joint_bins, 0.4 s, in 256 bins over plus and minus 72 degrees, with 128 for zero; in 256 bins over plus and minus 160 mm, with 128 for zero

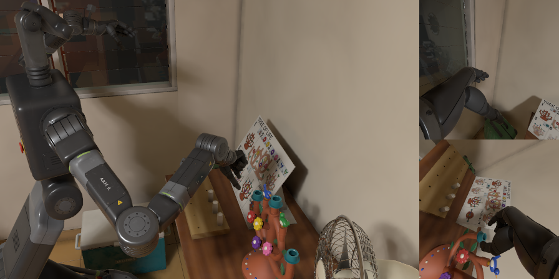R joints 19 65 -10 114 68 -64 -36, 464 -366 273, 38 -28 -88, 58 81 -1, 28, tips 15 17 124, 15 77 126, 6 44 74, -10 41 66, -22 39 60. L joints 28 86 20 136 68 -79 95, 383 333 576, 65 -39 -66, -70 -64 -31, 96, tips 15 12 123, 21 -106 124, 4 -106 125, -13 -107 122, -28 -104 102. Torso joints 368. Base. Camera -118 -1155 971, 45 75 -49, 86 -51 1

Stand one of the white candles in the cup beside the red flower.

133 112 110 129 123 131 113 73 128 128 128 128 128 128 128 128 128 128 128 128 128 128 128 128 128 128 128 128 128 128 255 128 128 128 128 128 128 128 128 128 128 128 128 128 128 128 128 128 128 128
